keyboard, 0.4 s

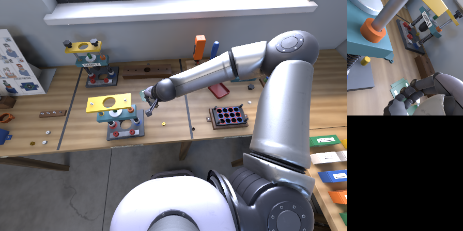R -94 521 329, 0 100 0, -67 0 74, 27, tips 12 17 105, 21 57 106, 5 58 105, -8 34 51. Base. Head -6 63. Camera 615, 0 89 45, 100 0 0

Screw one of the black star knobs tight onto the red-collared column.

> a12 r87 s28 q15 x15 thumb 2 2 -1 ring 0 1 -2
